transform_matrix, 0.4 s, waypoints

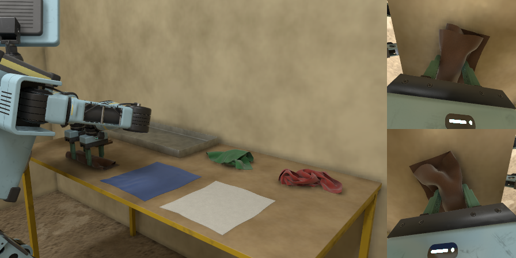R 387 -65 824, 1 0 -100, -100 0 -1, 50. L 386 54 824, -1 0 -100, 100 1 -1, 50. Base. Camera -471 -1357 1366, 73 63 -26, 65 -76 1
right matrix: 0.002 -1.000 0.009 0.387 -1.000 -0.002 -0.001 -0.065 0.001 -0.009 -1.000 0.824; gripper: 0.050
left matrix: -0.007 1.000 -0.006 0.386 1.000 0.007 -0.004 0.054 -0.004 -0.006 -1.000 0.824; gripper: 0.050
base: 0.000 0.000 0.000

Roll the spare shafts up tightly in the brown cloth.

right matrix: 0.002 -1.000 0.008 0.374 -1.000 -0.002 -0.001 -0.065 0.001 -0.008 -1.000 0.821; gripper: 0.047
left matrix: -0.007 1.000 -0.008 0.373 1.000 0.007 -0.005 0.054 -0.005 -0.008 -1.000 0.821; gripper: 0.047
